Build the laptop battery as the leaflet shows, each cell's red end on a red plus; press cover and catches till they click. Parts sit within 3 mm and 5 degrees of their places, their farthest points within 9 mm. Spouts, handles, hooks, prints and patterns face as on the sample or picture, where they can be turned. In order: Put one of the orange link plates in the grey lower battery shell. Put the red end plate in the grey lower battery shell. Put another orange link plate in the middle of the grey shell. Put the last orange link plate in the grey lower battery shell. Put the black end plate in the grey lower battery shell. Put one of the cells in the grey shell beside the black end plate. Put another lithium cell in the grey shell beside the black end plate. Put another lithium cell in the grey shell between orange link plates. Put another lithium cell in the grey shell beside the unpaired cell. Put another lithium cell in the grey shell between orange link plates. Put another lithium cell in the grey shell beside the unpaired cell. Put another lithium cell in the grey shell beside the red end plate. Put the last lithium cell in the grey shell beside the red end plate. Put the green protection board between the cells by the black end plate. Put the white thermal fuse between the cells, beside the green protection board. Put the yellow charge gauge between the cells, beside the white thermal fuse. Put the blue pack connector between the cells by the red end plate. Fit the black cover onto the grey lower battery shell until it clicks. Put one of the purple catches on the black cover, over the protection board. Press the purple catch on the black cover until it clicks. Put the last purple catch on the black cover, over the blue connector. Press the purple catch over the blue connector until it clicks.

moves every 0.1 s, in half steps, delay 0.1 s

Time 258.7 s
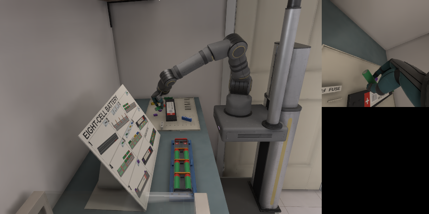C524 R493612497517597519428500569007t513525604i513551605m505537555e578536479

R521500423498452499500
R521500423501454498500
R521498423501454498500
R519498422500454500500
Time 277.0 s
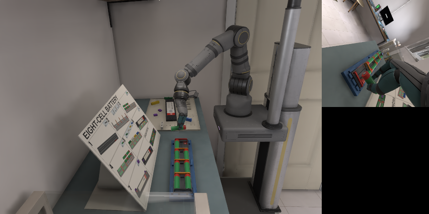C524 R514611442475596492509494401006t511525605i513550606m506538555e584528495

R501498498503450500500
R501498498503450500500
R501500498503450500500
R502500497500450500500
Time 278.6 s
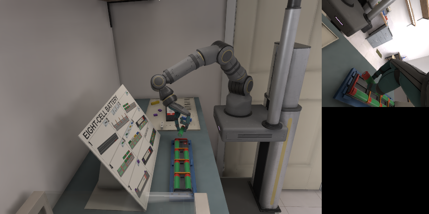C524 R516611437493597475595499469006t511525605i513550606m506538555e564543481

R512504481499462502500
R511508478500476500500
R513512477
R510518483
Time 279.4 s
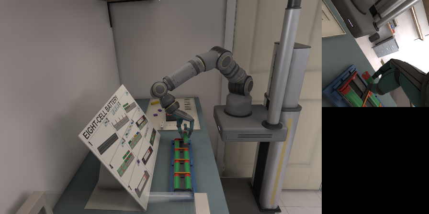C524 R519616431497597474600500490006t511525605i513550606m506538555e561548477

R500518503
R500512503
hold
hold
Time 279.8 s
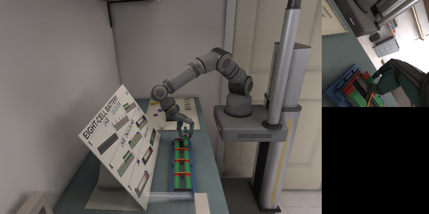C524 R519619431497597474600500490006t511525605i513550606m506538555e561549475

hold
R499500502
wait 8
R500500503500502500500
R502502504500504500500
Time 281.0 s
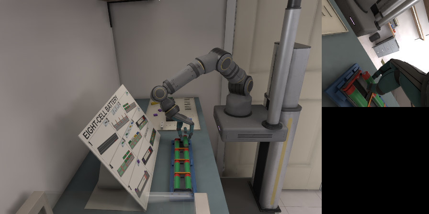C524 R519619431497597474600500490006t511525605i513550606m506538555e561549475

R502506504
R500508503
R500510503
R500512503
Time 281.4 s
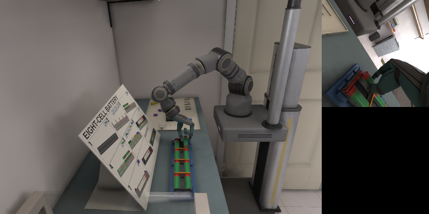C524 R519621431497597474599500488006t511525605i513550606m506538555e561549475

R500512503
R499514502
R499514502
R499512502
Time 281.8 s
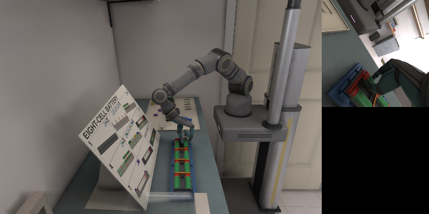C524 R519623431497597474599500488006t511525605i513550606m506538555e560550475

hold
R500502503
hold
hold
R500500503t501506499i501493498
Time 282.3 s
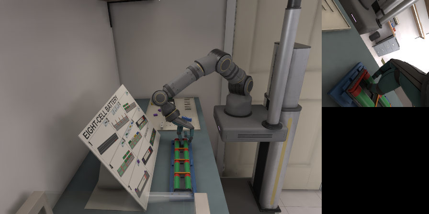C524 R519624431497597474599500488006t511525605i513550606m506538555e560550475

R500502503t500502500i500498500
Rt500499500i500501500
Rt500499500i500501500
Rt500498500i500502500
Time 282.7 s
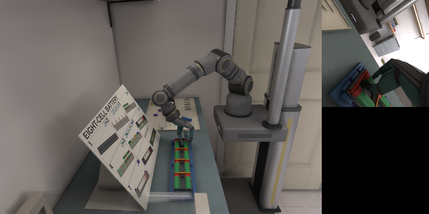C524 R519625431497597474599500488008t511523605i513551606m506538555e560550475

R499500502t500498500i499503500
Rt501495499i500508499m500500501
Rt501494500i500510499m500501503
Rt501496499i500507499m500499505
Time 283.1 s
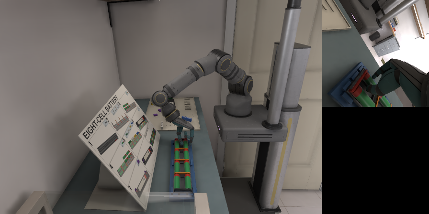C524 R519625431497597474599500488013t512520605i513556606m506538555e560550475

Rt501500500i500502500
Rm499499504
hold
R500492503i500499500
R500480503m500500501
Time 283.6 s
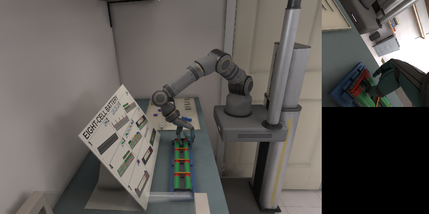C524 R519625431497597474599500488017t513519605i513560605m505537561e560550475

R500468503m500500501
R499458502
R499454502
R499458502
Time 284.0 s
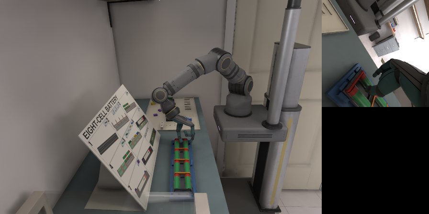C524 R519621431497597474599500488016t513519605i513560605m505536562e561549476

R500466503
hold
hold
hold
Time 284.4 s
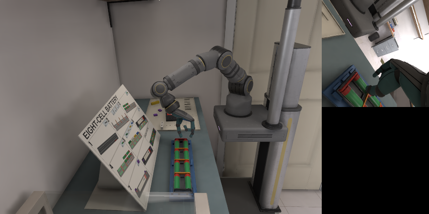C524 R519615431497597474599500488016t513519605i513560605m505536562e562547477

hold
R499494504500510500500t500503500i500497500
R498490506501522498500t500503499
R498486506503534500500t501508498i501493498m500500499
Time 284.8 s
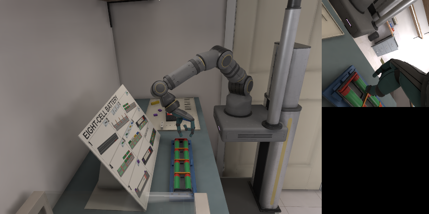C524 R519614432496597475599500486014t513520605i513559605m505536562e562547477

R497484508504544498500t500501500i500499500m500500501e523474510
R497486508504548498500t500504499i500495499m500500499
R497488508504550498500t500507498i500492498m500500498
R496490509504550498500t500499500i499500500m500500501
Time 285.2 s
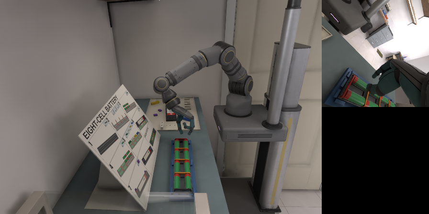C524 R519612433491597478593500462008t513525604i513554605m505536562e565543479

R497492510505550496500t500503500i500497500m501500500
R497494510505550496500t499495502i499505502m500500502
R496496512505552496500i500503501
R494496511502552497500t500496501
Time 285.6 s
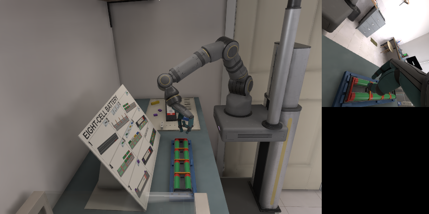C524 R518611434488598484578500438006t513526604i513553605m505536562e569538482

R494494511502550497500
R493494512502550497500
R495494514504550495500
R494496515504550495500
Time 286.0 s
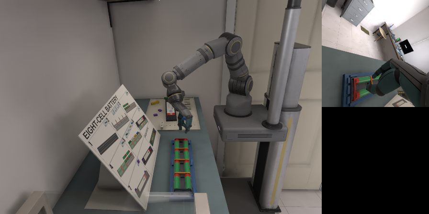C524 R517611436486598490557500418010t513523604i513555605m505536562e573535485

R494496515502550494500
R494496515501550496500
R492496517501550496500
R491496518501550496500
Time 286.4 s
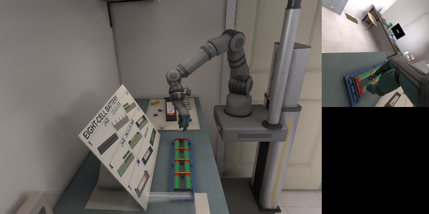C524 R516610438487599495531500405010t513523604i513555605m505536562e577532488

R491496518501550496500
R490498520501552496500
R491498521499552494500
R491498521499550494500
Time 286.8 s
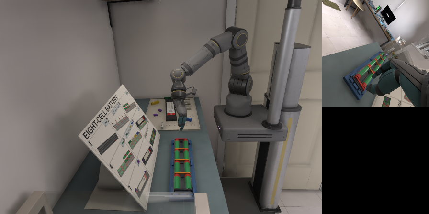C524 R515610441489599500502500400010t513523605i513555605m505536562e582529492

R490498523499550494500
R489498524499550494500
R489498524499550494500
R488498526498550496500
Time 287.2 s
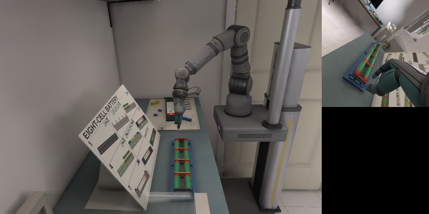C524 R513610445492600502473500404010t513523605i513555605m505536562e585527496

R488498529498550496500
R487498530496550495500
R485498536496552495500
R483500545496552495500
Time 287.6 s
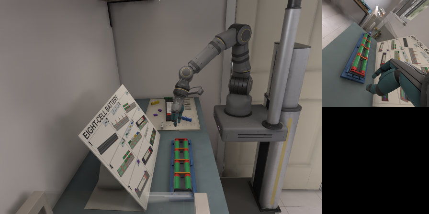C524 R511610449496600502447500415010t513523605i513555605m505536562e588526499

R482500554498550496500
R477500563497550498500
R475498569495550496500
R474500578495552496500
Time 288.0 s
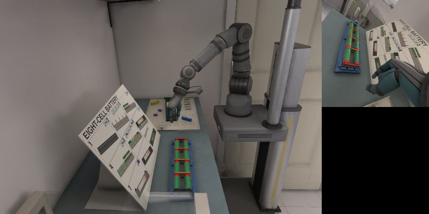C524 R508610458499600502425500434010t513523605i513555605m505536562e590525502

R472500584495552496500
R471500591497552498500
R472500594496550499500
R471500598496550499500
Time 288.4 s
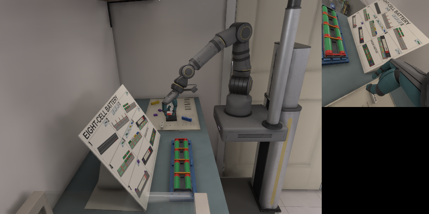C524 R504610472501600499409500459010t513523605i513555605m505536562e591525506

R473500602494550498500
R473502605494552498500
R475502606496552499500
R476502607496552499500
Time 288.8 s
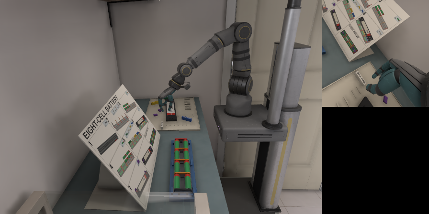C524 R500610488501600495401500486010t513523605i513555605m505536562e592525508

R479500607496550499500
R483500605494550501500
R487502606496550502500
R493502602496550502500
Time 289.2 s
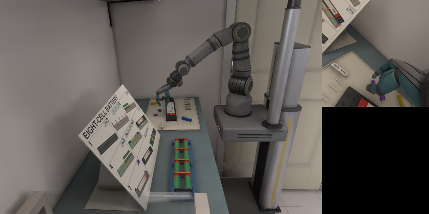C524 R496610505499600492401500515010t513523605i513555605m505536562e591525509

R495502599496552502500
R499500594496552502500
R504502591496552502500
R509502587496550502500
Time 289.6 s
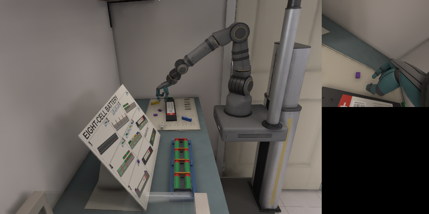C524 R496610521495599490410500543010t513523605i513555605m505536562e591525509

R513502585495550504500
R516502588496550505500
R520504590496552505500e488502489
R520506593498552503500e480504480
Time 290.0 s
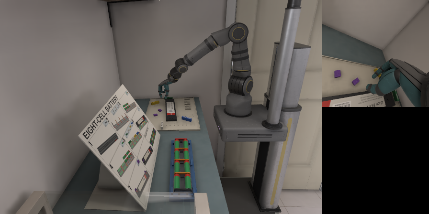C524 R498611535491599490426500567010t513523605i513555605m505536562e590525509

R518506592498550503500
R518506592498550503500
R520508590499552504500
R519510584499552504500
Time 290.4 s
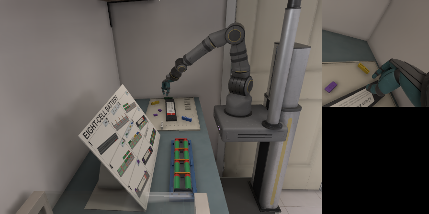C524 R501612550486599491448500586010t513523605i513555605m505536562e586526506

R517510580498552506500
R516510575498550506500
R514510568499550504500
R512508557499550504500
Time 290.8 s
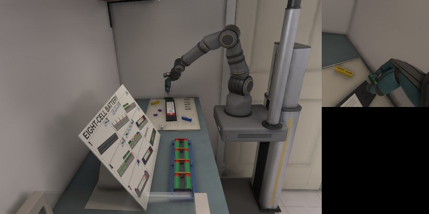C524 R504613564481598495475500597010t513523605i513555605m505536562e578528502

R509508547501550506500
R508508539501548506500
R506508532501546506500
R503508525500536503500
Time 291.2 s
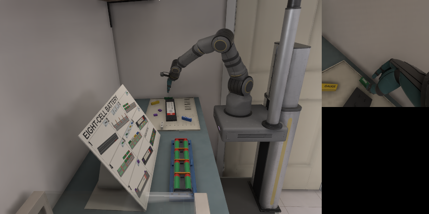C524 R506615572477597501503500600010t513523605i513555605m505536562e570532499

R501510518500524503500
R502514511
R501518506
R500518503
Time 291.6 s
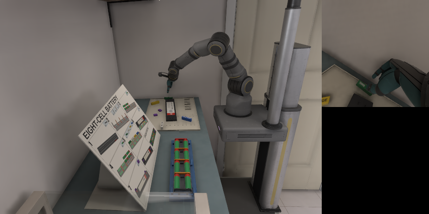C524 R506617575476597504517500599010t513523605i513555605m505536562e565536497

R499516502
R500514503
R500510503
R500508500
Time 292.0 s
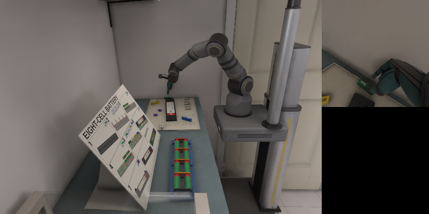C524 R506619575476597504517500599010t513523605i513555605m505536562e563537497

hold
hold
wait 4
R499506502
R497514500
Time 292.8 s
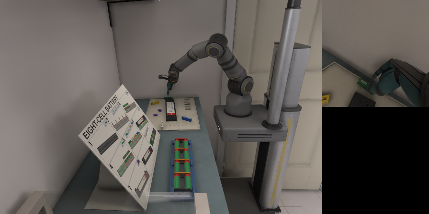C524 R506620575476597504517500599010t513523605i513555605m505536562e563537497

R497522500
R500528500
R502528501
R502526501
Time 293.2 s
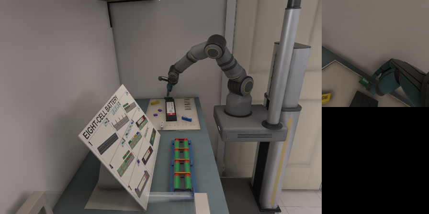C524 R506623574476597504517500599010t513523605i513555605m505536562e561539496

R499520502
R499514502
hold
hold
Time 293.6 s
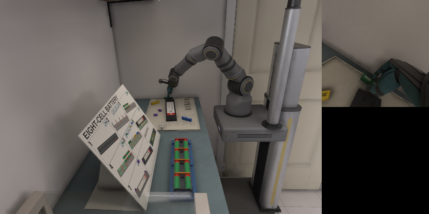C524 R506627575476597504517500599010t513523605i513555605m505536562e559540496

hold
R500502500t500503500i500497500
Rt500505500i500495500
Rt500505500i500495500
Rt500505500i501494500
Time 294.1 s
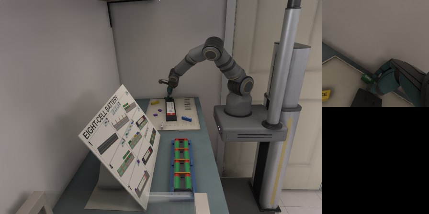C524 R506627575476597504517500599007t513525605i513553606m505536562e558540496

Rt500505500i501494500
Rt500505500
Rt500503499i500496499
Rt501507497i501492496m500500498
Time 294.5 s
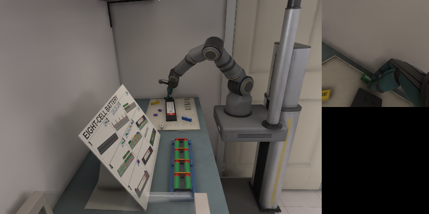C524 R506627575476597504517500599002t513528605i514549606m505536562e559540496

R499492502t501511496i502489495m500500497
R499482502
R500468500t501512496i502489496m500500497
R500458500m500500497
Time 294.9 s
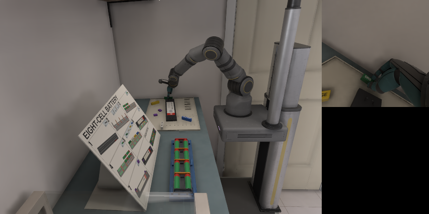C524 R506626575476597504517500599001t513529604i514548605m505536560e559540496

R500454500
R499456502
R500470503m500500497
hold
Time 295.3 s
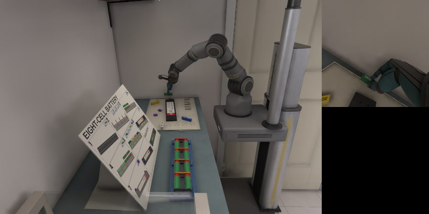C524 R506620574476597504517500599001t513529604i514548605m505537557e563537496

hold
Rm500500498
hold
R500500500
R499496492m500501499
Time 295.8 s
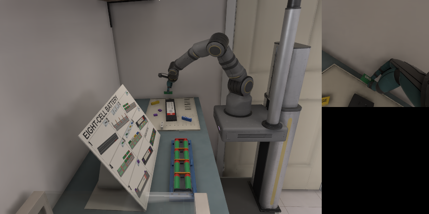C524 R506618575476597504517500599001t513529604i514548605m505537554e564536497

R501488476
R501480453500498500500
R502474428501494498500
R501474406501488498500
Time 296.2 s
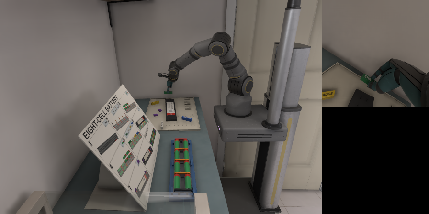C524 R506616570476597504516500599001t513529604i514548605m505538553e566535495

R503478384500480500500
R501484370498472499500
R502492361498466499500
R502496358498462499500
